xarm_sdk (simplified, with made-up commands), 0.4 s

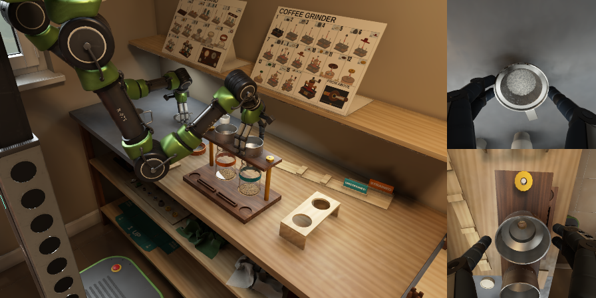R 509 -374 1033, -1 -1 -100, -99 -12 1, 100, tips 0 -59 146, 12 58 146, -12 58 146. L 684 257 851, 1 0 -100, 43 90 0, 81, tips 0 50 146, 12 -49 147, -12 -49 147. Base. Camera -247 -1043 1623, 58 62 -52, 73 -68 0
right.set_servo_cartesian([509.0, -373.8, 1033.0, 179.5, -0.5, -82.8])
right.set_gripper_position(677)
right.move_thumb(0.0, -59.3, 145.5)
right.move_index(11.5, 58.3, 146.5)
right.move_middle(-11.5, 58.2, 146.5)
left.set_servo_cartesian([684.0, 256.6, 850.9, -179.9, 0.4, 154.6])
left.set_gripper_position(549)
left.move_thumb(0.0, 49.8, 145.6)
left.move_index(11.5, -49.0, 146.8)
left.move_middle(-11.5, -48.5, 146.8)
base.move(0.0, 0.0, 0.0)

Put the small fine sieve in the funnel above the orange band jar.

right.set_servo_cartesian([508.8, -373.8, 1033.0, 179.5, -0.5, -82.8])
right.set_gripper_position(682)
right.move_thumb(0.0, -59.9, 145.4)
right.move_index(11.5, 58.9, 146.8)
right.move_middle(-11.5, 58.5, 147.1)
left.set_servo_cartesian([666.2, 245.4, 879.6, -183.5, 7.1, 154.2])
left.set_gripper_position(451)
left.move_thumb(0.0, 43.8, 145.8)
left.move_index(11.5, -43.3, 146.8)
left.move_middle(-11.5, -42.9, 146.9)
base.move(0.1, 0.1, 0.0)
